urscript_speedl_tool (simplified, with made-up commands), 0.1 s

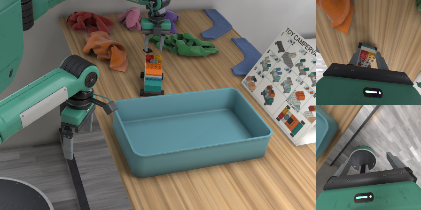R -128 799 948, 0 100 0, -28 0 -96, 110. L 72 896 1678, 0 100 0, 99 1 15, 48. Base. Camera 1025, 6 57 82, 99 -10 0

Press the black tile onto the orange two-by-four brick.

right: speedl(in_tool([0.000, 0.000, 0.000, 0.00, 0.00, 0.00]), a=5)
right: rq_move(0)
left: speedl(in_tool([0.240, 0.042, 0.023, 0.00, -0.02, -0.62]), a=5)
left: rq_move(145)
set_base([0.000, 0.000, 0.00])
